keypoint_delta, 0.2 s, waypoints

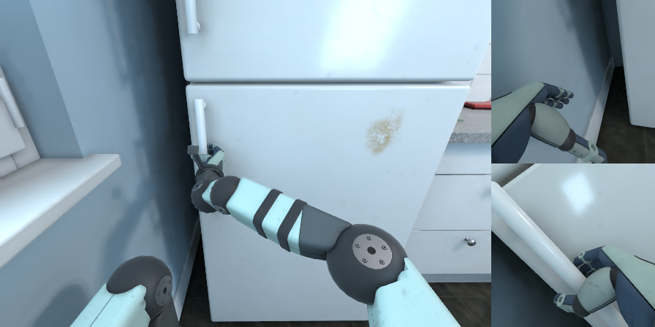R -126 227 569, -69 -5 72, 72 1 69, 29, tips 11 15 103, 21 59 106, 4 54 104, -10 56 102. L -198 690 323, 26 85 47, 70 17 -69, 81, tips 13 11 103, 18 -89 104, 4 -90 105, -10 -90 102. Base. Head 0 25. Camera 1133, 0 42 91, 100 0 0

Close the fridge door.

R502500496486500486515500515t501491500i498511500m500516501r500511500 L500500500t500500500i500501500m500500500r500500500 B500500500
